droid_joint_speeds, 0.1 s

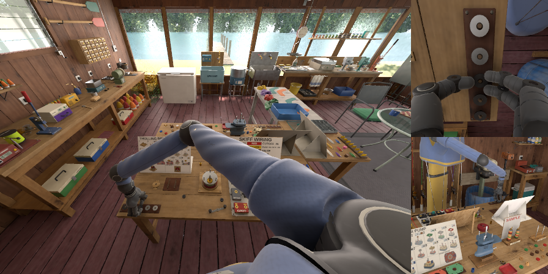R joints 76 -4 -115 75 -63 -8 18, 673 215 6, 0 1 -100, -89 46 1, 18, tips 0 -21 158, 15 18 159, -15 19 160. Torso joints 923. Base. Camera 138 -33 937, 72 -29 -63, -37 -93 0

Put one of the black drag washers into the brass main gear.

[0.23, 0.19, 0.17, 0.42, -0.20, 0.01, 0.18, 0.91, 0.000, 0.000, 0.000, 0.000, 0.000, 0.000, 0.000, 0.000, 0.000, 0.001, 0.000, 0.000, 0.00]
